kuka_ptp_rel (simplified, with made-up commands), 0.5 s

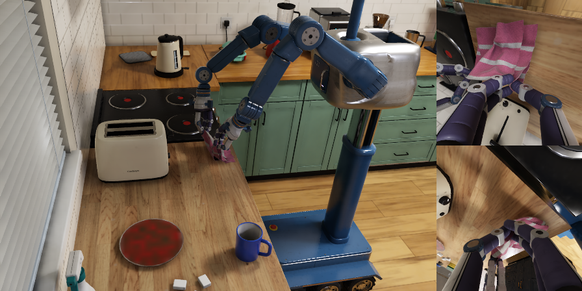R joints 113 -17 59 33 -49 133, 666 4 88, 4 34 -94, -74 -62 -26, 0, tips 0 -6 146, 12 -1 146, -12 7 148. L joints 130 -3 103 91 -22 -165, 622 123 93, 39 -36 -85, -5 91 -41, 0, tips 0 12 144, 12 -1 145, -12 -1 146. Torso joints 840. Camera 908 1398 931, -18 -82 -54, -98 19 5

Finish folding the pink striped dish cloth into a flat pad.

R: PTP_REL {A1 -3.22, A2 -0.28, A3 -1.81, A4 -1.17, A5 6.40, A6 -0.82}
L: PTP_REL {A1 -5.09, A2 0.24, A3 -5.76, A4 -2.19, A5 0.68, A6 2.73}
